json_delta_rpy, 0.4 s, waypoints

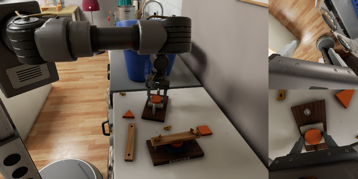R 520 -322 913, 0 0 -100, -58 81 0, 65. L 445 480 1266, 0 0 -100, 0 -100 0, 110. Base. Camera -47 -789 1450, 56 62 -55, 74 -67 -1

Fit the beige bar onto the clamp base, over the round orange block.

{"right": {"position": {"x": -1.2, "y": -0.1, "z": 21.7}, "rotation": {"roll": 0.3, "pitch": 0.4, "yaw": 0.5}, "grip": 0.39}, "left": {"position": {"x": -0.1, "y": 0.1, "z": 0.0}}, "base": {"forward": 0.1, "left": 0.0, "turn_left": 0.0}}
